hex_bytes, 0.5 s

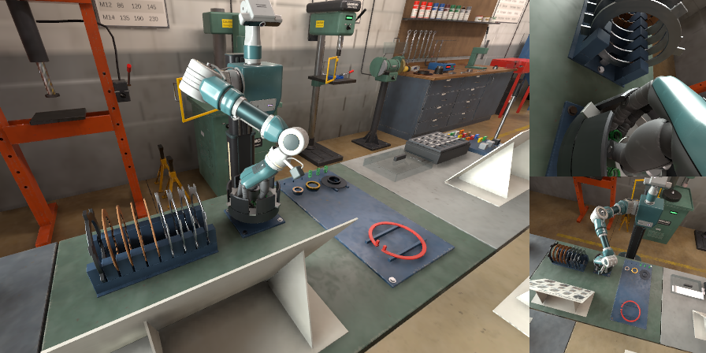R -25 444 630, -3 99 16, -98 0 -21, 7, tips 14 35 124, 23 56 126, 6 58 125, -10 43 56, -22 42 51. Base. Camera 524, 1 49 87, 100 -2 0

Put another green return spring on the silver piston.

805800802800800800CC780678E7FB8048817FB8008768038028048247FA7F5824800800800
